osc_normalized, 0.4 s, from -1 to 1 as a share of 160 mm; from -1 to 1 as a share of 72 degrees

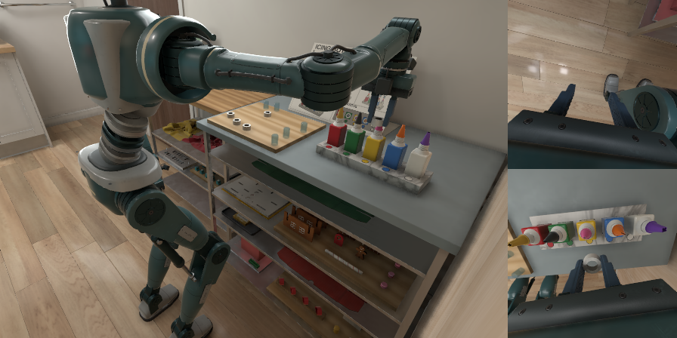R 430 -528 1025, -1 1 -100, 11 -99 -1, 30. L 144 290 463, -1 0 -100, -1 -100 0, 61. Base. Camera -311 -790 1309, 61 59 -53, 70 -71 1

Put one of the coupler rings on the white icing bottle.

[0.187, -0.519, 0.100, 0.003, 0.002, 0.214, 0.58, 0.000, 0.000, 0.000, 0.000, 0.000, 0.000, -0.12, 0.000, 0.000, 0.000]
